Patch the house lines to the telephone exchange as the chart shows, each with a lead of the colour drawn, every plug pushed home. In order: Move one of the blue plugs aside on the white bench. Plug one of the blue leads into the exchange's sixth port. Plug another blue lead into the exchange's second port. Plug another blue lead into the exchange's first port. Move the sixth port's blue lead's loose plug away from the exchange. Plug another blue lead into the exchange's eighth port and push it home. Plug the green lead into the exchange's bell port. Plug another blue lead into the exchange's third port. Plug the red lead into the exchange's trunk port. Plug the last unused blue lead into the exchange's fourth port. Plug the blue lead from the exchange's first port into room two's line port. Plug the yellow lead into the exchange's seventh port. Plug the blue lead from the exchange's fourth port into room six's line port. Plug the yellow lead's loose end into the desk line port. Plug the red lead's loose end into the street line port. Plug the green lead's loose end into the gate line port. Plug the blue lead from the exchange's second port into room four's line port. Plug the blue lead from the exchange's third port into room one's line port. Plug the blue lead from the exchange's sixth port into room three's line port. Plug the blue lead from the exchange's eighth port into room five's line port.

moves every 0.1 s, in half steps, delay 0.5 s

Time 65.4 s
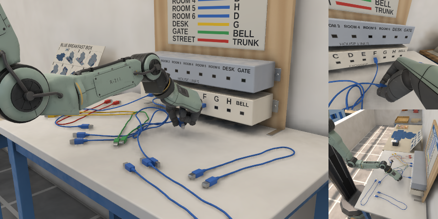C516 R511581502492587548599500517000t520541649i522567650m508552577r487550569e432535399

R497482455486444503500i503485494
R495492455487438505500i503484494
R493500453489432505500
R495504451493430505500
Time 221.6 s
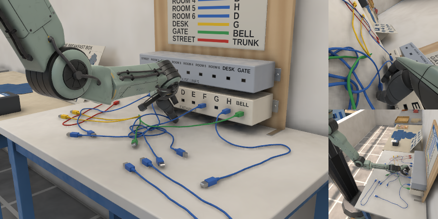C516 R504587532536584540461475589014t519533649i521580650m508552590r487548579e448529417

Rt500501500i500499500
Rt501506498i501495498m500500499r500500499
Rt502511496i502489496m500500496r500500497
Rt502516495i503485495r500500496
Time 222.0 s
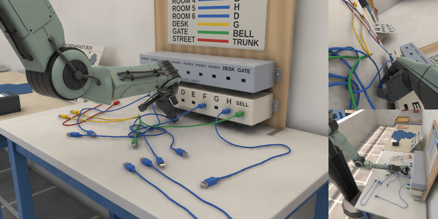C516 R504587532536584540461475589005t519540649i521575650m508552590r487548579e448529417

Rm500500496
R500500500m500500496r500500497
Rm500500496r500500497
Rm500500496r500500497
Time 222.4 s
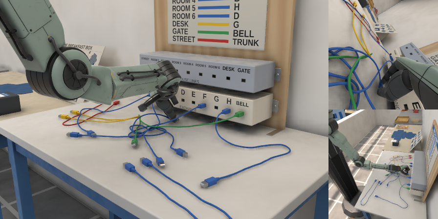C516 R504587532536584540461475589002t519542649i521573650m508552590r487548579e448529417

Rm500500496r500501497
Rm500500496r500501497
R500488500
R500470500m500501497r500501497
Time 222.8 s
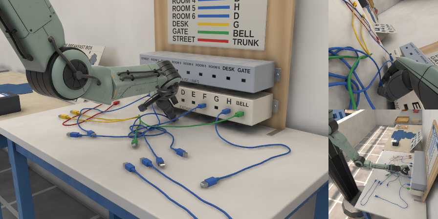C516 R504587532536584540461475589000t520543649i522572650m508552584r487548575e448529417

R498454500500500498500
R496444502501498494500
R487436509506490484500m500501499r499502499
R474428517511478469500
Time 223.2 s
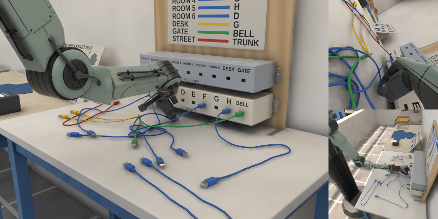C516 R504587532536584540461475589000t520543649i522572650m508553579r487549571e448529417

R467434523512472459500
R467450525512472457500
R480486522511478467500
R498532516506490484500
